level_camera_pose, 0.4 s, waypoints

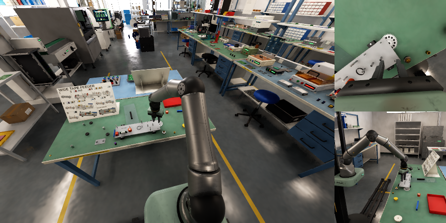R -86 672 588, 0 100 0, 96 0 -29, 34. Base. Camera 1565, 0 70 72, 100 0 0
R479668397500600500596500471034 B500500500

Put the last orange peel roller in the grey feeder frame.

R489667419500600500599500483034 B500499500
